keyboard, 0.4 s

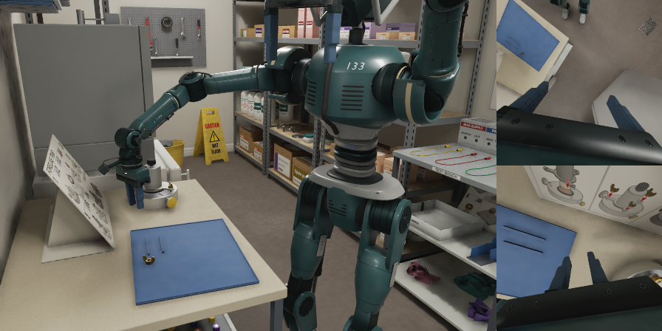R -349 501 1172, 3 100 3, -77 0 64, 31. L 84 30 694, 0 100 0, 71 0 -71, 110. Base. Camera 594, 0 31 95, 100 0 0

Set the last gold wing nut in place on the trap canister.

R> d45 f9 s107 k1 q12 j1 z14
